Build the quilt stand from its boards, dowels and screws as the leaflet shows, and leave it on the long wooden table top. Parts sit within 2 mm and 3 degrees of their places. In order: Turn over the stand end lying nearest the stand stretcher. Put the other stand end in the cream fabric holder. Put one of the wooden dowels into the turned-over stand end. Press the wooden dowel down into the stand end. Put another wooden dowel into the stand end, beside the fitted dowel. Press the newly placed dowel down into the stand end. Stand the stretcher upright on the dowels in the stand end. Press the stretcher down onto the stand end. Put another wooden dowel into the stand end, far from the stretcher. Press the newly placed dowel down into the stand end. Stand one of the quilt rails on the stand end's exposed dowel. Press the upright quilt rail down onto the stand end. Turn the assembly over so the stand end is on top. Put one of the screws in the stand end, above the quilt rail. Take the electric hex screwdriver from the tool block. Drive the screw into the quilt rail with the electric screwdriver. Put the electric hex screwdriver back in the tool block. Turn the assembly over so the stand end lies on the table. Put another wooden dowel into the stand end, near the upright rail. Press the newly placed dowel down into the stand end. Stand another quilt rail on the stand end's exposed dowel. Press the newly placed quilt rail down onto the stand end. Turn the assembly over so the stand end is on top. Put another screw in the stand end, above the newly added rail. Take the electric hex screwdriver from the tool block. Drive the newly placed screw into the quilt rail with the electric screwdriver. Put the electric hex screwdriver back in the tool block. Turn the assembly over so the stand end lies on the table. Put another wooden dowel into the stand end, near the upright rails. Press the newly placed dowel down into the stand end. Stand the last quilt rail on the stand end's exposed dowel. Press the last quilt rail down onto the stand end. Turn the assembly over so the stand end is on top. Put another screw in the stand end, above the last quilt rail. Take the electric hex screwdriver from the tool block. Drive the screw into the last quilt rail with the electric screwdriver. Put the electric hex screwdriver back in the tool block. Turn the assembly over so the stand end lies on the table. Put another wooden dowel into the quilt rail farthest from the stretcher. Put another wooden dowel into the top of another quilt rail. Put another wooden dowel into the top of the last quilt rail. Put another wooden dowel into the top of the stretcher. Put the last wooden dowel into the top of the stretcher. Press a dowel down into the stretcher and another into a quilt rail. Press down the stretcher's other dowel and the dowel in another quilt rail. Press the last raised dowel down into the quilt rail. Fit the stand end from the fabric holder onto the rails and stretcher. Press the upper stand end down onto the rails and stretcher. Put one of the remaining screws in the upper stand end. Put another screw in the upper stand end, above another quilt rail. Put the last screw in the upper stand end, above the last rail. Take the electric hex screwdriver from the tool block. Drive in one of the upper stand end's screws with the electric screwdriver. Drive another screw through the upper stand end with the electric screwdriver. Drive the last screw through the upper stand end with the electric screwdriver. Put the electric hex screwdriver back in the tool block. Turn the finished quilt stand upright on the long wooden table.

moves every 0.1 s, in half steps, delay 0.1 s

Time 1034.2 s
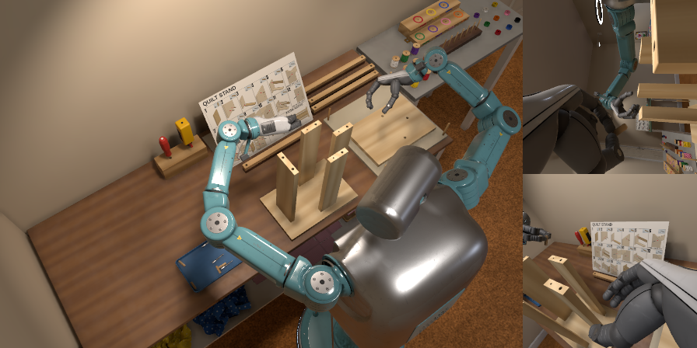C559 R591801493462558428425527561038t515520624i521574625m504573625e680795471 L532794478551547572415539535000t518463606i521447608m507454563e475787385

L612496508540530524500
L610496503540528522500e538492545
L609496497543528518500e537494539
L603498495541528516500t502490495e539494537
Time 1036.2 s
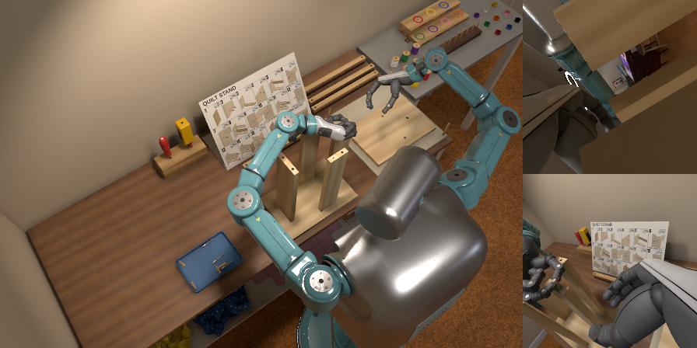C559 R592801493462558428425527561038t515520624i521574625m504573625e680795471 L569798478568523570428505569000t518463606i521447608m506454563e489792399

L496502496
hold
L498502498
hold
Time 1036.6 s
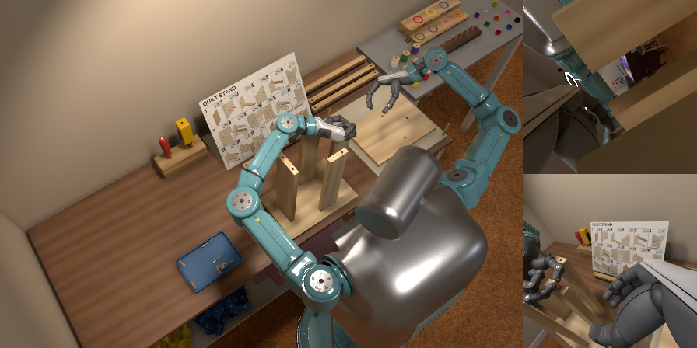C559 R592801493462558428425527561038t515520624i521574625m504573625e680795471 L569799478568523570428505569000t518463606i521447608m507454563e489792399

hold
L498502500t503490495i501512491
L498502500
hold
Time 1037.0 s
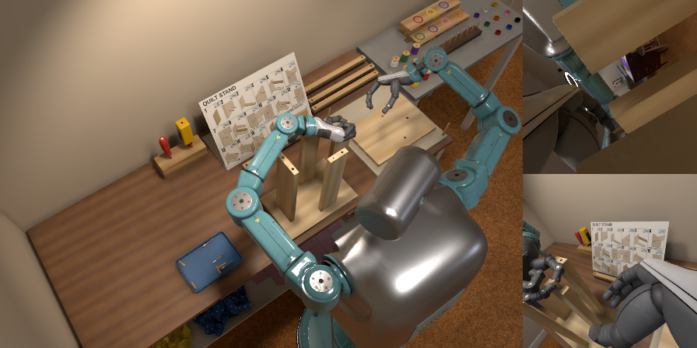C559 R592801493462558428425527561038t515520624i521574625m504573625e680795471 L568799477568523570428505569000t518463606i519447608m507454563e488792399

hold
L500506500
L500510500
hold
hold
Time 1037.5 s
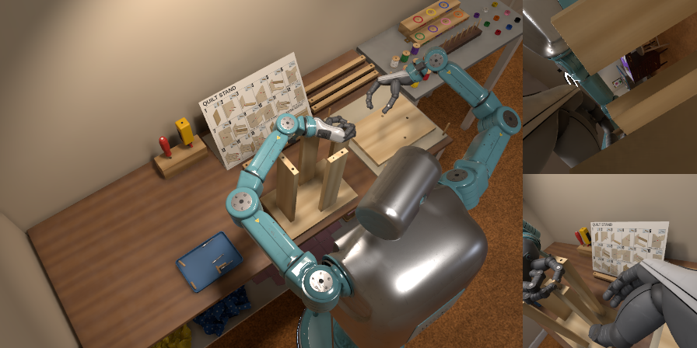C559 R592801493462558428425527561038t515520624i521574625m504573625e680795471 L569799477568523570428505569000t518463606i519447608m507455563e488793399

hold
hold
Le498482500
Le498460502
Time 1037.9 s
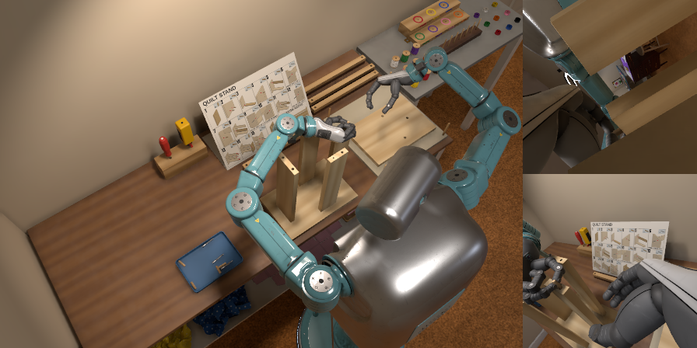C559 R592801493462558428425527561038t515520624i521574625m504573625e680795471 L569799477568523570428505569000t518463606i519447608m507455563e488791399

Le500450502
L500506500498500500500e502450500
Le506448501
Le510452503
